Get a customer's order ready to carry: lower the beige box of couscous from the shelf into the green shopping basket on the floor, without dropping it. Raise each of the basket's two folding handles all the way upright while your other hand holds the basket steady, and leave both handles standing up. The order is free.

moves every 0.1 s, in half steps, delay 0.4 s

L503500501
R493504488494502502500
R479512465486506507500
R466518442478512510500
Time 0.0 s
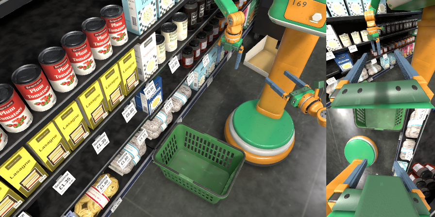C551 R563711485501600500417501555080e546633529 L597682435458507591591504542080e659651403

R456522427473514512500
R448520421469516515500
R445518420468516518500
R443514419466516519500
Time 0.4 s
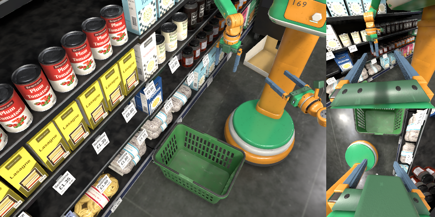C551 R558713478497600492419503559080e548637529 L597682435458507591591504542080e659651403

R439510420466516519500
R436504423469516520500
R435500426469516520500
R435496428470516522500
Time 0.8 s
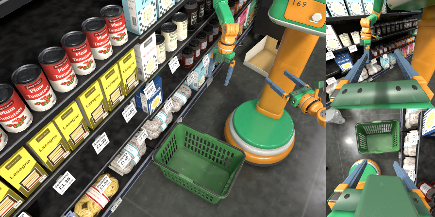C551 R547718461483594471426508567080e553647526 L597682435458507591591504542080e659651403

R434492430470516522500
R433488433472516523500
R432484436473516525500
R432476437474518527500
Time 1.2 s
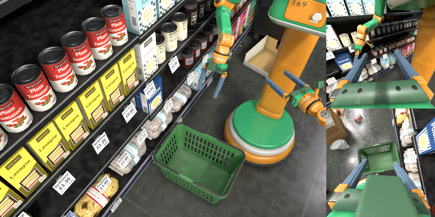C551 R532719444466582454433513573080e559656520 L597682435458507591591504542080e659651403

R434470441475518526500
R437464444478518527500
R440456447481518530500e529518428
R447448453484518531500
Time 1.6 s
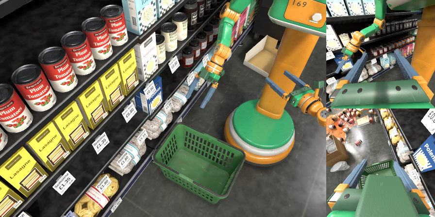C551 R517716430447565445440517578080e565663509 L597682435458507591591504542080e659651403

R451438460486518533500
R459430470491518533500
R467420480493518532500
R472412493493520532500
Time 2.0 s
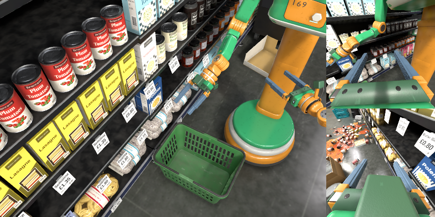C551 R504707418428544446447516583080e570667493 L597682435458507591591504542080e659651403

R476406505495520534500
R482400515495522534500
R486398526495524534500
R492396537495524532500
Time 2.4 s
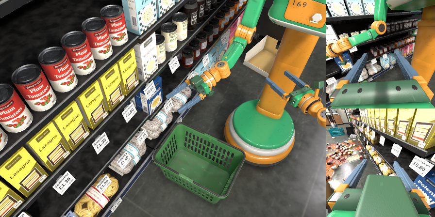C551 R496691413414522455456509589080e575667482 L597682435458507591591504542080e659651403

R498398546495524532500
R504400552495524532500
R509400559493524532500
R515402563490524531500
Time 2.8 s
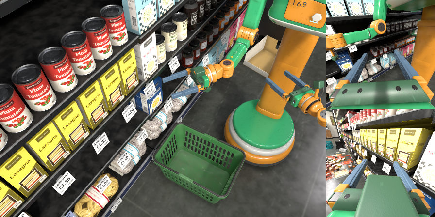C551 R492670418405500470470503595080e576666480 L597682435458506591591504541080e659651403

R520404567490524531500
R526408571490524531500
R531412572488522532500
R535416572486522533500
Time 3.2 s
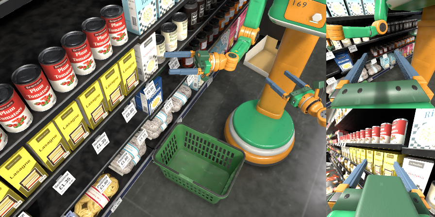C551 R494649430403478487486503599080e577667481 L597682435458506591591504541080e659651403

R539420573486522533500
R537436561488518526500
R527454545490512521500
R517472528494508513500
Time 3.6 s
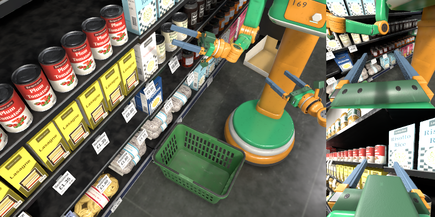C551 R500630444410456504500509600080e578668485 L597682435458506591591504541080e659651403

hold
hold
hold
R503502503 L501502502
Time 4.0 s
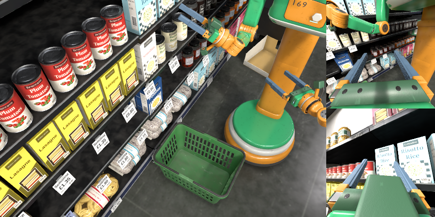C551 R506620454418445515508516598080e577668487 L597682435458507591591504541080e659651403

R503508503e502510499 L501510502e496510501
R501518502e501520497 L501518502e498520501
R501528502e499530498 L500528500e499530498
R501538502e500538500 L500536500e499536498
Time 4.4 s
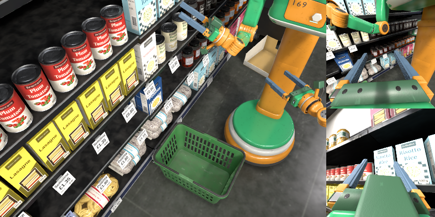C551 R506620454419444516508516598080e577668487 L597682435458507591591504542080e659651404

R501546502e500542500 L501544502e496542501
R501552502e499542503 L501552502e491546503
R501548502e499542503 L501550502e492544503
R501542502e500542500 L501544502e498542501
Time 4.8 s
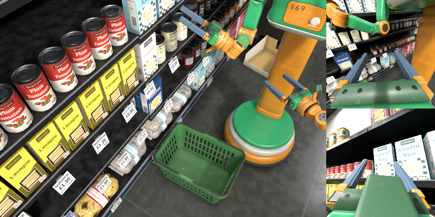C551 R506626454419444516508516598080e577674488 L597688435458507591591504542080e659658404

R501540502e499542498 L503540501e500542500
R503540501e499542498 L503540501e500542500
R502542499e499542498 L501542502e498542501
R500542500e499542498 L500544500e496542499
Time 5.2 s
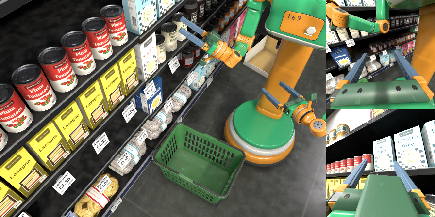C551 R506636454419444516508516598080e577683488 L597699435458506591591504542080e658667404

R501540502e499542498 L500540500e499540498
R501540502e500542500 L501540502e500542500
R501544502e500542500 L501542502e498542501
R501542502e500542500 L501542502e500542500
